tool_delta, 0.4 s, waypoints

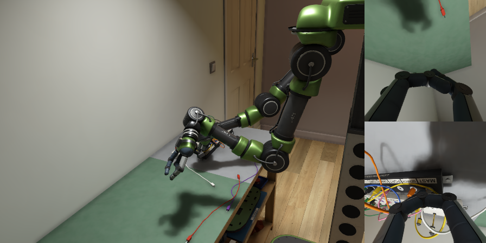R 71 775 1430, -14 87 48, -63 30 -71, 0, tips 0 -6 148, 12 -20 99, -12 13 145. L -80 586 898, -53 77 -34, 32 -19 -93, 0, tips 0 18 145, 12 21 97, -12 -20 147. Base. Camera 1624, -3 39 92, 100 7 0

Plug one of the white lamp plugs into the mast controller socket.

R505503511500500500500t500514494i500499498m500481491 L500500500500500500501t500501500i500500501m500500500 B500500500
